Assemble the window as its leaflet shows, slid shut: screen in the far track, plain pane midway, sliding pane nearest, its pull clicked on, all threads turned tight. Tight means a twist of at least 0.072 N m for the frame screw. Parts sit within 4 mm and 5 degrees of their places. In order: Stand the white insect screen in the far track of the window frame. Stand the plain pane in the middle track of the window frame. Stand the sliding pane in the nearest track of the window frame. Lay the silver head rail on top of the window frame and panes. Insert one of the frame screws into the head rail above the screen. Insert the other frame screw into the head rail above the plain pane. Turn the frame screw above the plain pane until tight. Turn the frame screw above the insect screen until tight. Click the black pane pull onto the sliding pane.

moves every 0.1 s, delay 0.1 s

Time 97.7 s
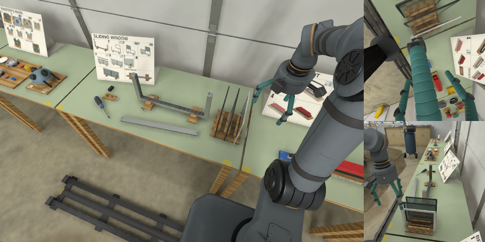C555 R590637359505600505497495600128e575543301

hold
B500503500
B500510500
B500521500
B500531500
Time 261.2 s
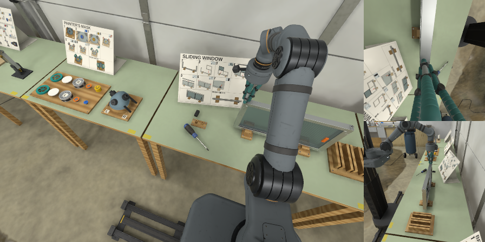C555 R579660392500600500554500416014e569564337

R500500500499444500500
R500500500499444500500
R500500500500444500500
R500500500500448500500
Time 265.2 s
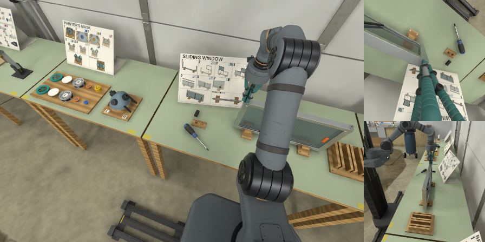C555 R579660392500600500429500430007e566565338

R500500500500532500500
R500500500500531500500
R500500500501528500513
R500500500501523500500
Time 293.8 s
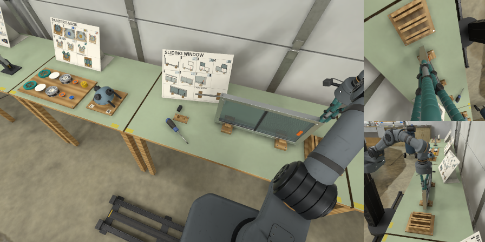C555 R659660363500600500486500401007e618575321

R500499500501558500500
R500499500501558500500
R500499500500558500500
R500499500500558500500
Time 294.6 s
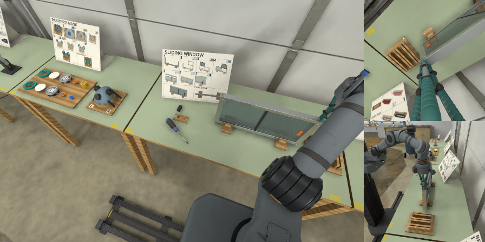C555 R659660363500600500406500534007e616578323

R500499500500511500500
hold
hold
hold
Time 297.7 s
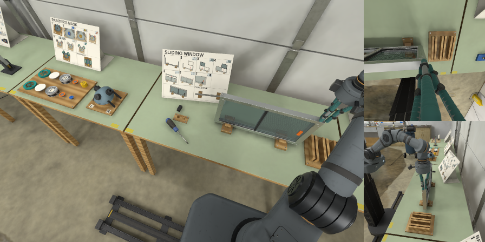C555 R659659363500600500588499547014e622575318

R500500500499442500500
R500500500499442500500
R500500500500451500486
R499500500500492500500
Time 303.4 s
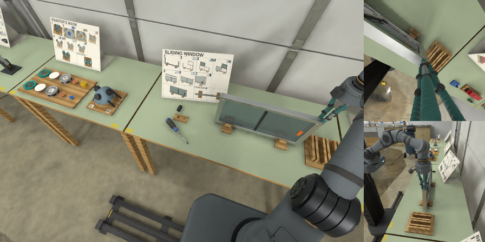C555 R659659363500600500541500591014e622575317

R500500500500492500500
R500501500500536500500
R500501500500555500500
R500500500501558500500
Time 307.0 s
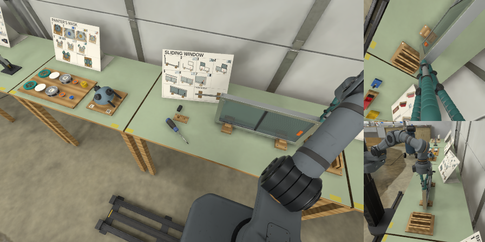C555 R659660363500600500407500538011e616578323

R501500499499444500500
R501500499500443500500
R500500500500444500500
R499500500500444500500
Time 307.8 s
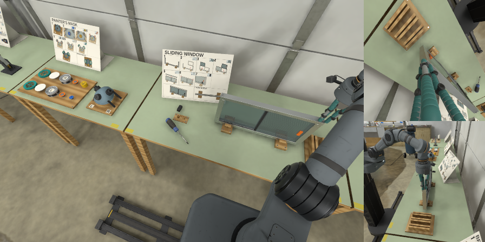C555 R658660363500600500477500403014e619575321

R501500500500444500500
R500500501500444500500
R500500500500444500500
R500500500500444500500
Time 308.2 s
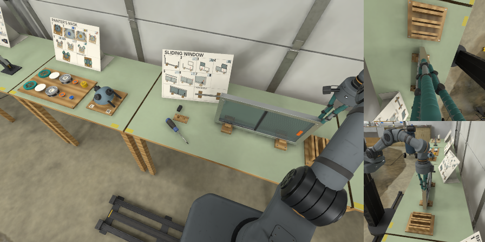C555 R659660363501600500559500419014e620574320

R500500500499448500500
R500500500499468500500
hold
R500500500500499501500
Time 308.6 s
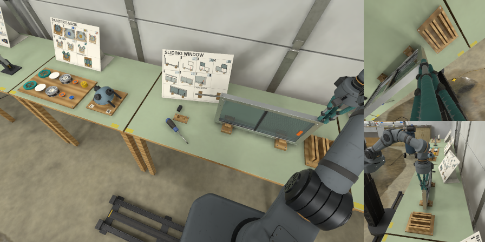C555 R659660363501600500594499467014e621575319

hold
R500500500500500500500
hold
hold
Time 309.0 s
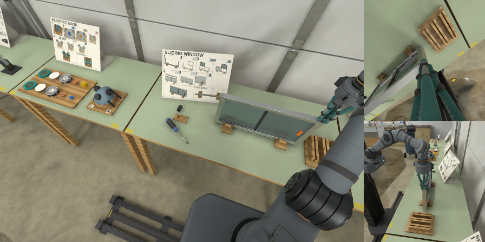C555 R659660363500600500595500468014e621575319

R500500500500507500486
R500500500500515500500
R500500500500522500500
R500500500500528500500
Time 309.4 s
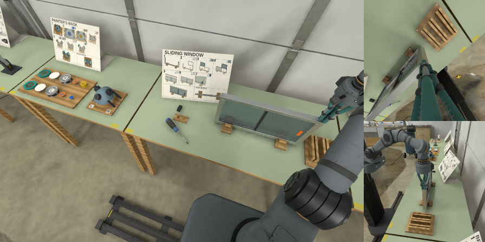C555 R659660363500600500586500449008e621575319

R500500500501531500500
R500500500501531500500
R500500500500530500500
R500500500500530500500
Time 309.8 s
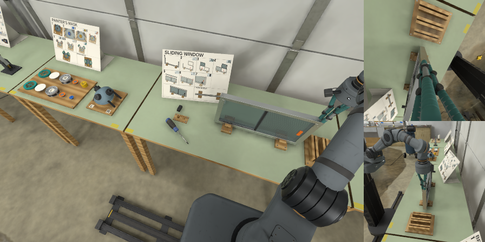C555 R659660363500600500558500418007e620574319

R500500500500531500500
R500500500500531500500
R500500500500531500500
R500500500501530500500
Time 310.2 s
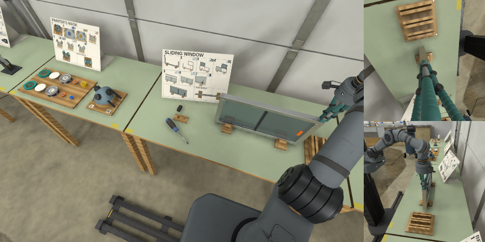C555 R659660363500600500514500401007e620575320

R500500500501530500500
R500500500500531500500
R500500500500531500500
R500500500500531500500
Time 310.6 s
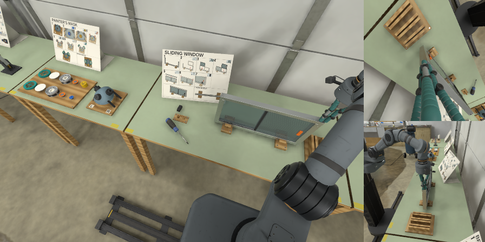C555 R659660363500600500467500405007e619575321

R500500500500531500500
R500500500500529500500
R500500500500522500500
R500500500500500500500
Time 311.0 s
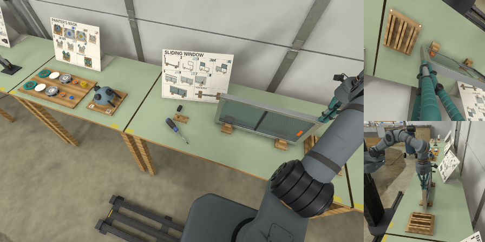C555 R659660363500600500430500429007e618576322

hold
hold
hold
hold
R500500500500502500500
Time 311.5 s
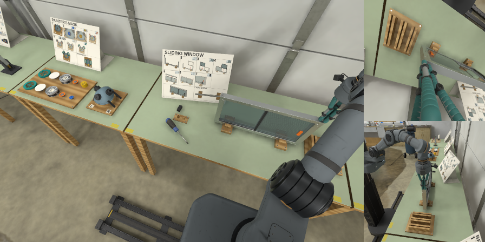C555 R659660363500600500433500426007e618576322

R500500500500511500500
R500500500500522500500
R500500500500529500500
R500500500500531500500
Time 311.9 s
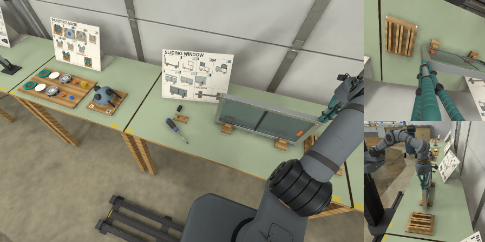C555 R659660363500600500414500448007e618576322

R500500500500532500500
R500500500500532500500
R500500500500532500500
R500500500500531500500
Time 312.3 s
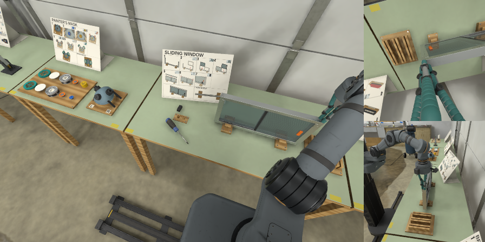C555 R659660363499600500401499489007e617577323

R500500500500530500500
R500500500500527499513
R500499500500523499500
R500499500500519500500
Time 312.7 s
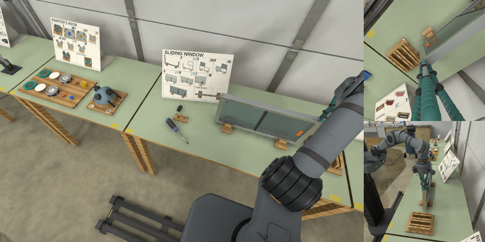C555 R659660363500600500405500532010e616578323

R500498500500514500500
R500496500500510500531
R499488500500505500500
R500480500502501499500
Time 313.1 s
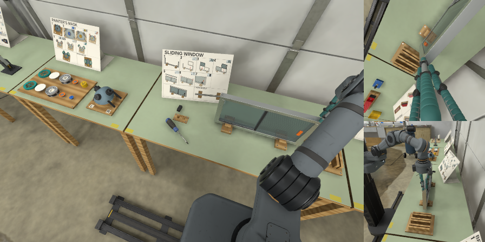C555 R658658363500600500413500550027e615578324

R502478501507500492500
R502479501513500486500
R499479502515500484500
R499481502514500485500
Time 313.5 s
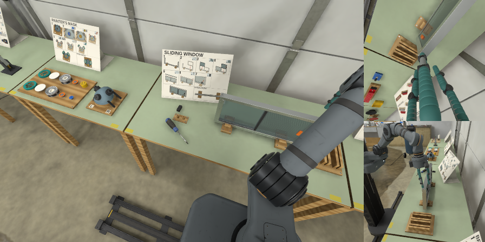C555 R659649364514598514414505551052e606568319

R502487501510500488500
R503492500506500492500
R501495501503500496500
hold
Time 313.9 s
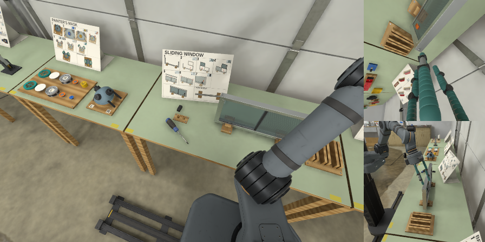C555 R660644364529592528415511552051e592559312

hold
hold
hold
B500505500
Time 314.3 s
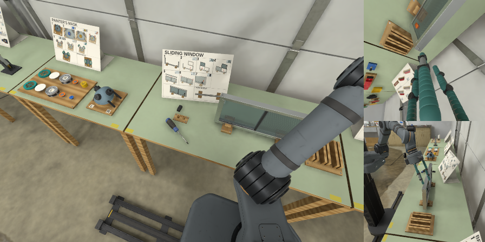C555 R660643364530591528415511552052e592558312

B500515500
B500528500
B500539500
B500549500
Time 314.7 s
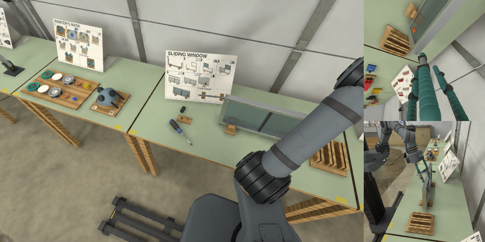C555 R659644364529592528415511552052e593559311

B500556500
B500561500
B500563499
B500562499
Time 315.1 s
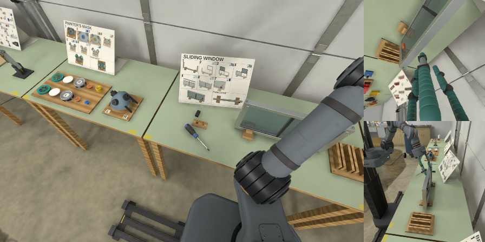C555 R660643364529592528415511552052e595558310

B499559500
B499553500
B500545500
B500536500
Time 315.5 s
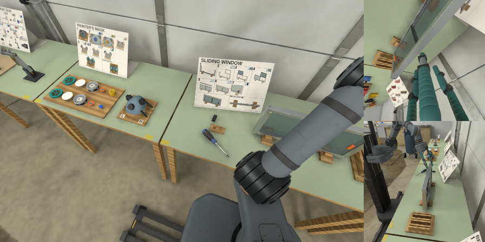C555 R660643364530591528416512552052e592558312

B500525500
B500512500
hold
hold
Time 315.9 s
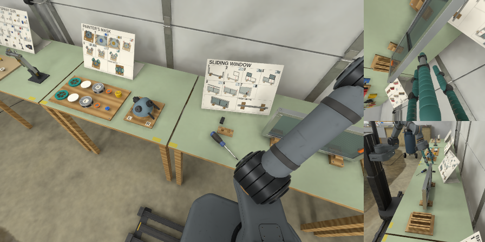C555 R660643364530591527416512552052e593558311

hold
hold
hold
hold
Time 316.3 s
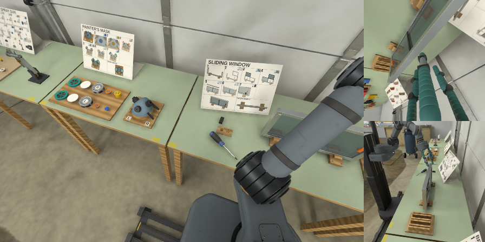C555 R660643364529591528415512552052e592558311

hold
hold
hold
R498500501500498500500
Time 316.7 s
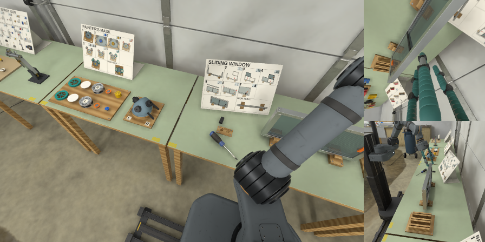C555 R660643364529592528415511552051e592558312

R487500505499490501500
R474501511498481501500
R462502517497472502500
R454502520496465502500
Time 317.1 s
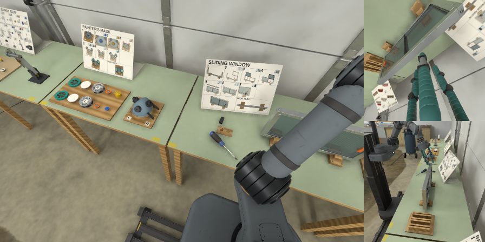C555 R649644369520593532404511527051e590557312

R451502520496463502500
R450502520496463502500
R450502520496462501500
R450502521496462500500
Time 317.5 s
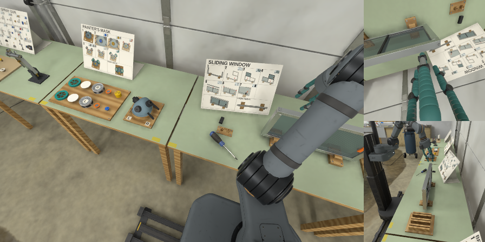C555 R630644377502595532403510477052e588556314

R451501521496463500500
R452502520495463499500
R452502519496462499500
R451502519497462499500
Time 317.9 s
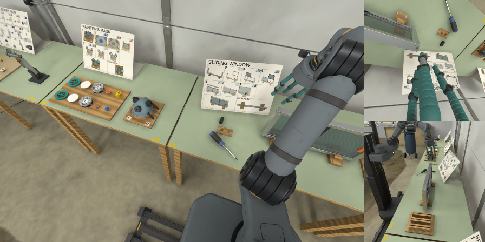C555 R608645386488597522432508427051e585558322

R452502519497463498500
R452502520497463497500
R452502520498463497500
R453503520499463497500
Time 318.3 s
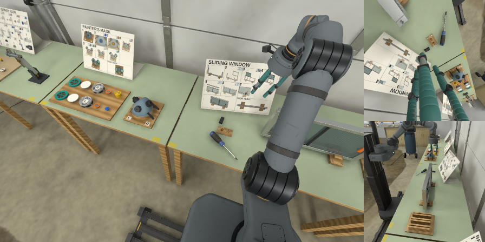C555 R587646394483598508484505401052e579563332

R454507520500463496500
R456515518500463496500
R464528515500463496500
R475540512501463496500
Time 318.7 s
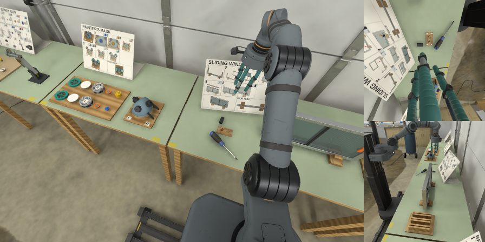C555 R567651402487599498540503409051e569573344

R488547507502463497500
R497549503503463497500
R501551501503463497500
R502551501504463497500
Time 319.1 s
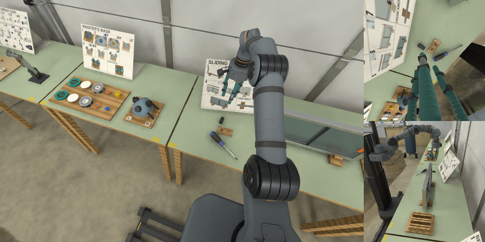C555 R562672404495600495584501446051e563583350

R501552502504463498500
R502551501504464499500
R502545501504473499500
R502538501503484499500
